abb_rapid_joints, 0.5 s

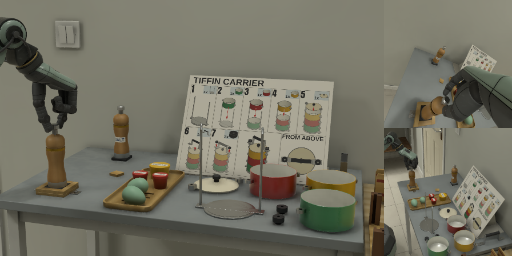R joints 32 -1 133 1 -95 -1, 457 -209 180, 0 0 -100, 86 -51 0, 12, tips 12 34 149, 29 75 150, 8 54 84, -14 51 75. Torso joints 722. Camera -801 -901 489, 94 25 -22, 26 -97 1
MoveAbsJ [32.1,-1.2,133.5,1.1,-95.1,-1.3], vmax, fine, tool0;
g_MoveTo 11.7;
Set_thumb [11.6,34.0,148.8];
Set_index [29.2,75.5,150.2];
Set_middle [8.2,54.3,84.2];
Set_ring [-13.7,50.5,74.9];
Set_torso [721.5];

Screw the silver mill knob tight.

g_MoveTo 0.0;
Set_thumb [12.1,50.6,147.8];
Set_index [31.1,59.0,148.0];
Set_middle [8.2,54.2,83.4];
Set_ring [-13.7,50.5,75.0];
